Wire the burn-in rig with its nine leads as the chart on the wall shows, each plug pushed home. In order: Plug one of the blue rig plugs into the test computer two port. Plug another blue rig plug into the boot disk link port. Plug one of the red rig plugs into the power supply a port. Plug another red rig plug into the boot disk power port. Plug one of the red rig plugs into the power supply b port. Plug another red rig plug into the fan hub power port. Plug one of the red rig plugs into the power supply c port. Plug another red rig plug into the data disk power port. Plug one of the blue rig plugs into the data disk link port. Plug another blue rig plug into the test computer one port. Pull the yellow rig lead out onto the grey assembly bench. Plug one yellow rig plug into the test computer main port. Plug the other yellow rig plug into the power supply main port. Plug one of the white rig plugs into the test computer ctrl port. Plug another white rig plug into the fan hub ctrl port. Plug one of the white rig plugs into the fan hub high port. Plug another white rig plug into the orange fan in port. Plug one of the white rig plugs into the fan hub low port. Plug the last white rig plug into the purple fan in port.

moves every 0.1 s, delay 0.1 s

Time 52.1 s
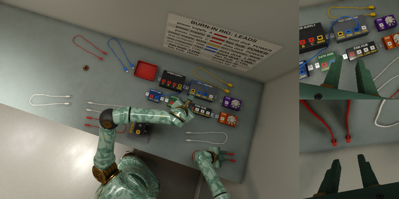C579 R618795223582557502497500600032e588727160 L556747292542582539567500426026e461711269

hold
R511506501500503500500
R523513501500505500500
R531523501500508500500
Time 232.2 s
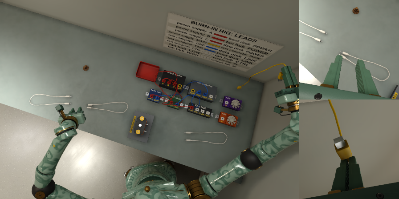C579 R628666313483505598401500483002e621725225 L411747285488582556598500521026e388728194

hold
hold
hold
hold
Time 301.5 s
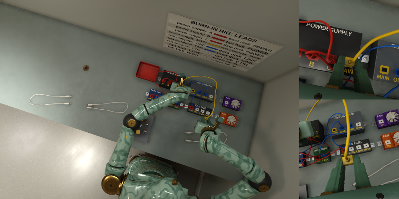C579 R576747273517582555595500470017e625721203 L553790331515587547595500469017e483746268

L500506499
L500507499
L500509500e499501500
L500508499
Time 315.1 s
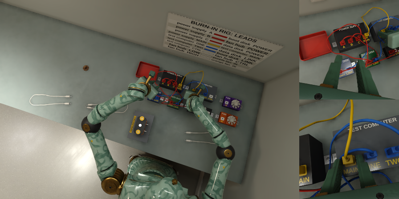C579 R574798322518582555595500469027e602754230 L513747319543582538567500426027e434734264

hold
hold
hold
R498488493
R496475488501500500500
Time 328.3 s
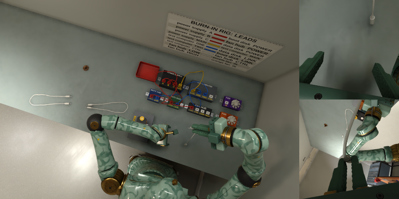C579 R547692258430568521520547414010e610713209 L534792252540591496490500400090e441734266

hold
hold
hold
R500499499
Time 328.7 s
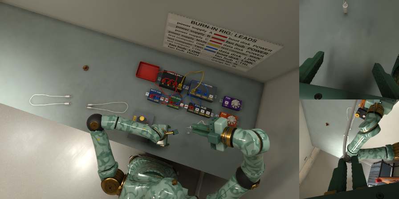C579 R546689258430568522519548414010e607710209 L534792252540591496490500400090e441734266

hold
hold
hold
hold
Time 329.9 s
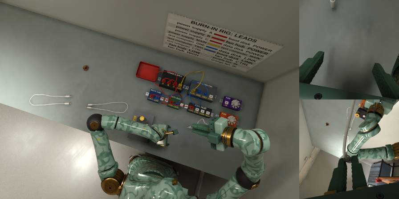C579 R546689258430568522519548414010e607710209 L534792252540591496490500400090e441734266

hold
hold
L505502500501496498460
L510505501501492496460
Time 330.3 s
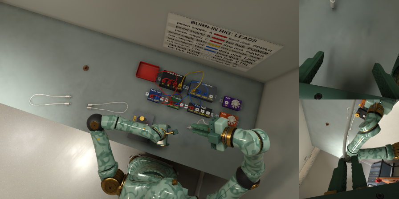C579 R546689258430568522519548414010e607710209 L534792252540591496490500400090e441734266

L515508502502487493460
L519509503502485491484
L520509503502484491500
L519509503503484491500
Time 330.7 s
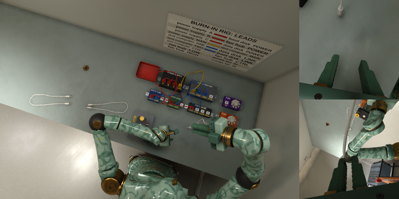C579 R546689258430568522519548414010e607710209 L540795253548588505506502400038e444734267

L518507504503485491500
L517507504502485491500
L517507505502484491500
L517506505503484491500
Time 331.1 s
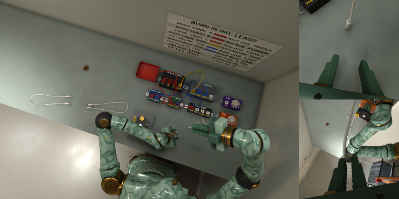C579 R546689258430568522519548414010e607710209 L547798255556581519529503404038e451736269

L517506506503484491500
L518506507502484491500e525510503
L523508510502487492500
L529510512501491495500
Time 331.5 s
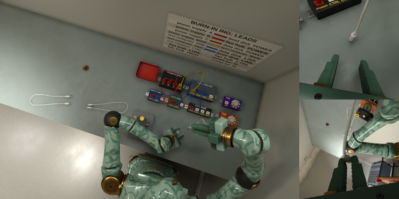C579 R546689258430568522519548414010e607710209 L555801258559573535550502413038e461741270

L528510512501496497500
L523508511
L516505509
L511502506500500500500
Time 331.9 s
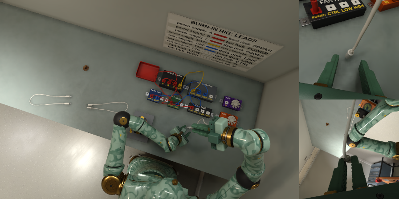C579 R546689258430568522519548414010e607710209 L566806263560569541557500418038e471746271

L505500503
hold
hold
L497501499502500506500
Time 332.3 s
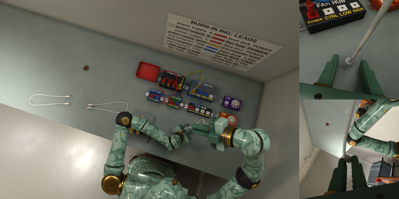C579 R546689258430568522519548414010e607710209 L569806265560569541557500418038e473747270

L494502498503500511462
L496501498503500509500
L498500499
hold
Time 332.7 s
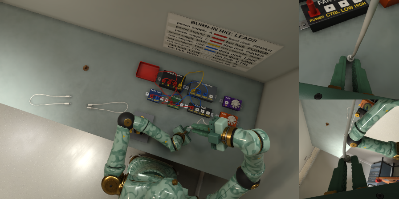C579 R546689258430568522519548414010e607710209 L567807264552573543556508418011e476743269

hold
hold
hold
R505508504501498496500 L500488500
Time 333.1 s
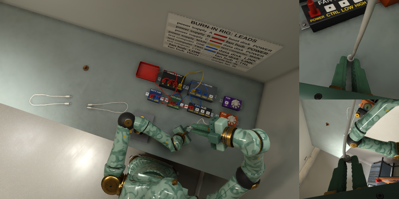C579 R546689258430568522519548414010e607710209 L567807264552573544556509418010e477743269

R511519510503497492500 L500476501e496480496
R518530516505495488500 L499464509500498501500
R523538519507494485500 L497460520500497502500
R525541521507493483500 L494464532499495503500
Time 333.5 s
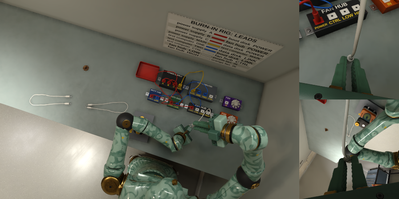C579 R550696262436573522527549417010e609712209 L567798266551574544557509418010e475736268

R525542522507493483500 L492471541499494503500
R525541522507493483500 L491475544499493503500
R526541522507493483500e508512504 L490475545498493502500
R526541521507493483500e508514506 L489475543497494502500
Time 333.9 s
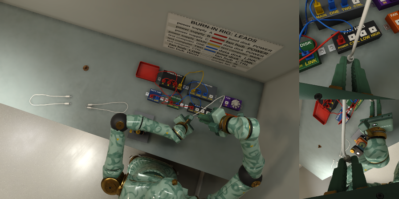C579 R560714272452584525547548426010e613716210 L564785281545577546563510423011e469730266

R526541522507493483500e509514504 L487474543497494502500
R526540522507493483500 L487472541497494501500
R526540521507493483500 L487470539496495500500
R526539522507493484500 L486469538496496499500
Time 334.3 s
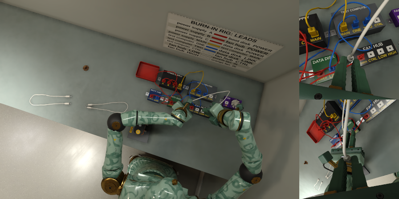C579 R571731281470591529565542437010e616722211 L559775299539580546569508428011e466729266

R526539523507493484500 L486469536496496498500
R525539522507493483500 L488473529496497497500
R525539522507493483500 L491479521
R525538522508492483500 L495488511499499499500
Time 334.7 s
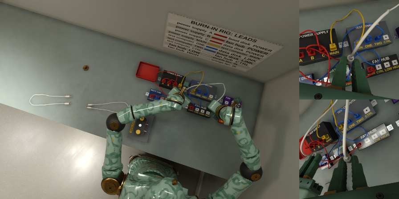C579 R582748291488592537580531448010e620728212 L553763314539582542573501431011e465729266

R525538522508492484500
R526539522507493484500 L500499499
R525539522507493484500
R523542522507493484500
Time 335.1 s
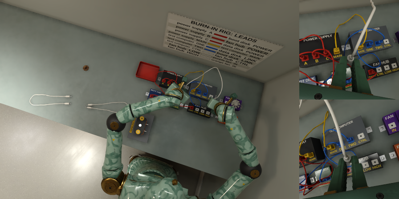C579 R593764301505589546590515460010e623735214 L552760317539582542573500432011e466728266

R520544519507494486500
R514539512505497491500e506526502
R507531505502498496500
R502517501
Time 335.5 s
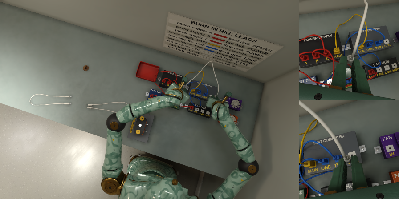C579 R601781309517582554595501468010e626745215 L552760317539582542573500432011e465728266

R499506499500500499500
R499499499
hold
hold
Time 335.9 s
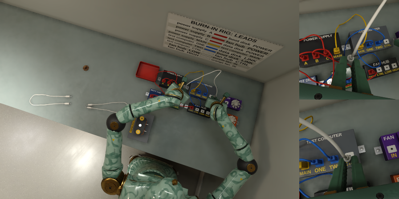C579 R601786309518582554595499469010e626748215 L552760317539582542573500432011e465728266

hold
hold
hold
R501507506501500501500
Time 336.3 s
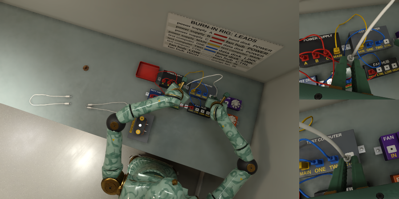C579 R601786309518582554595499469010e626748215 L552760317539582542573500432011e465728266

R502515511501500502500
R502519510
R501516505
R500509500501500500500
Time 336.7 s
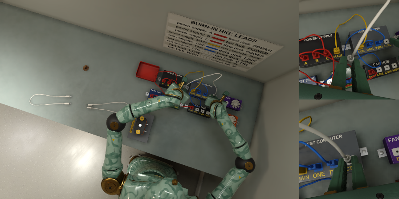C579 R602791313517582555595501469010e625751217 L552760317539582542573500432011e465729266

hold
R499499499
hold
hold
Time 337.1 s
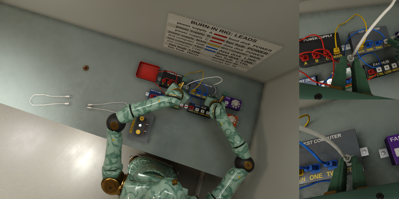C579 R602794313517581555595502469010e625753217 L552760317539582542573500432011e465728266

R500501500
R500503500
R500504499
R499505499
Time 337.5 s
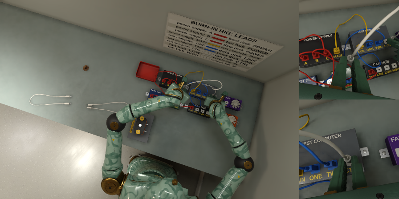C579 R602794313517582555595502469010e625753217 L552760317539582542573500432011e465728266

R500507499
R500509499
hold
R499503499
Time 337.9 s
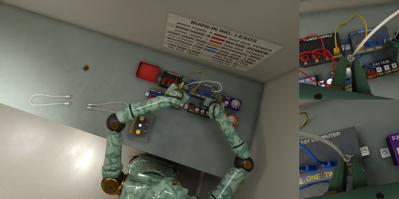C579 R602797313517581556595502469010e625755217 L552760317539582542573500432011e466728266

hold
hold
hold
R500505500
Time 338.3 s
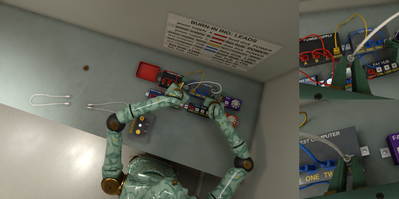C579 R602797313517581556595501469010e625755217 L552760317539582542573500432011e466729266

R500508500
R500512501
R500514501
R500511501
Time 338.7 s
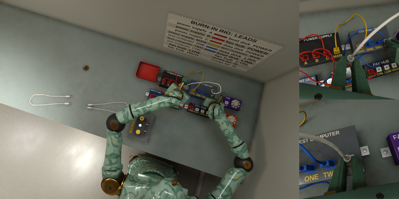C579 R602799313517581556595502469010e625755217 L552760316539582542573500432011e466728266

hold
hold
R500513501
R500515501
hold
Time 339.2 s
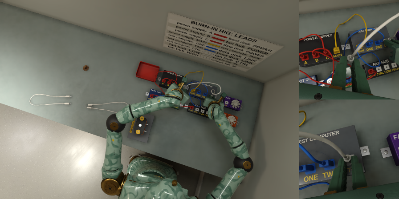C579 R602799313517580557595502469010e625756217 L552760316539582542573500432011e466729266

hold
R500507500
R500500499497500501510
R499499499
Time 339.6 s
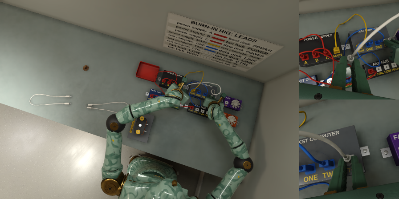C579 R602799313518580557595502469010e625756217 L552760316539582542573500432011e466729266

R499498499
hold
hold
hold
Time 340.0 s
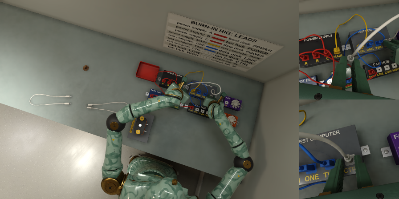C579 R602798313517581556595502469020e625755217 L552760317539582542573500432011e465728266

hold
hold
R498490494
R496478488
R496464483
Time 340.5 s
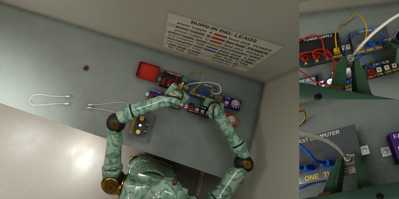C579 R602797313517581556595502469020e625754216 L552760317539582542573500432011e465728266

R496457481499502499500 L500500498
R500451485498505499500 L506506494500499500500
R505449490497508498500 L512512488501498500500
R509448492497511498500 L521519480501497501500
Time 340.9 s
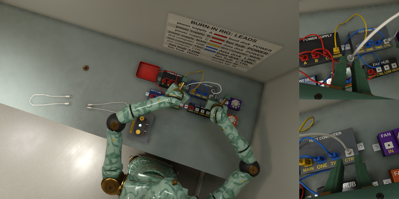C579 R601781306520582554594500466020e627744213 L553761316539582542574500432011e466729266

R510449492497512498500 L526524474501496501500
R510449490498513498500e483469500 L528526471502496500500
R509449487499513498500e484471498 L528525470502496499500
R508449484500514499500 L528523469502496498500
